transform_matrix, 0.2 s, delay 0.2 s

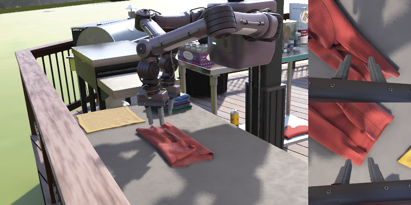R 411 -17 874, 14 0 -99, 64 -76 9, 33. L 513 124 895, -8 0 -100, 67 -74 -5, 36. Base. Camera 991 1312 1375, -35 -89 -30, -92 39 -7
right matrix: 0.753 0.644 0.136 0.411 0.650 -0.760 -0.004 -0.017 0.101 0.091 -0.991 0.874; gripper: 0.033
left matrix: 0.734 0.675 -0.080 0.513 0.677 -0.736 -0.001 0.124 -0.060 -0.053 -0.997 0.895; gripper: 0.036
base: 0.000 0.000 0.000

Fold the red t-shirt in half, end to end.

right matrix: 0.828 0.545 0.135 0.409 0.549 -0.836 0.001 -0.016 0.113 0.073 -0.991 0.871
left matrix: 0.844 0.529 -0.091 0.524 0.531 -0.847 -0.002 0.082 -0.078 -0.047 -0.996 0.887
